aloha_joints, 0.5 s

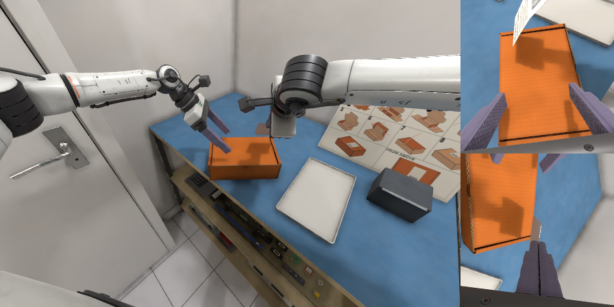R joints 111 13 -104 92 -114 65 -13, 610 27 1058, 69 14 -71, 70 15 70, 0. L joints 99 45 -106 75 -51 57 -54, 602 168 975, 19 -59 -79, -95 -31 0, 100. Torso joints 355. Base. Camera 151 23 1331, 72 21 -67, 28 -96 0
[1.734, 0.778, -1.846, 1.302, -0.888, 1.002, -0.942, 0.78, 1.938, 0.226, -1.820, 1.611, -1.984, 1.128, -0.229, 0.00, 0.355, 0.000, 0.000, 0.000]

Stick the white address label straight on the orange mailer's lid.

[1.732, 0.779, -1.846, 1.303, -0.887, 1.000, -0.943, 0.78, 1.876, 0.107, -1.835, 1.488, -2.013, 1.033, -0.278, 0.00, 0.356, 0.000, 0.000, 0.000]
